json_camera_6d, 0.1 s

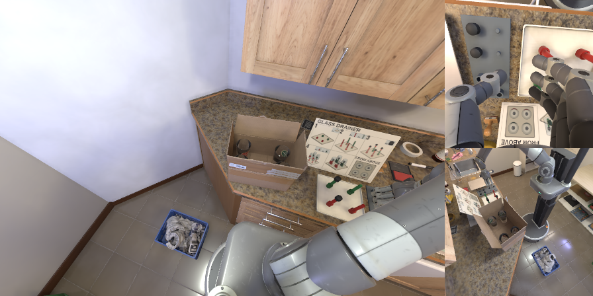R 763 262 781, 0 59 80, -95 -26 19, 39, tips 0 -32 176, 30 29 178, 0 30 179, -30 30 178. Base. Camera 1849, 0 -59 -81
{"arm": {"position": [0.763, 0.262, 0.781], "rotation": [-0.322, 0.761, -0.564, -0.947, -0.261, 0.189], "gripper": 0.039, "thumb": [0.000, -0.032, 0.176], "index": [0.030, 0.029, 0.178], "middle": [0.000, 0.030, 0.179], "ring": [-0.030, 0.030, 0.178]}, "base": [0.000, 0.000, 0.000]}

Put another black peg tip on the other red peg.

{"arm": {"position": [0.797, 0.291, 0.759], "rotation": [-0.323, 0.761, -0.563, -0.946, -0.259, 0.193], "gripper": 0.039, "thumb": [0.000, -0.032, 0.176], "index": [0.030, 0.029, 0.178], "middle": [0.000, 0.030, 0.179], "ring": [-0.030, 0.030, 0.178]}, "base": [0.000, 0.000, 0.000]}
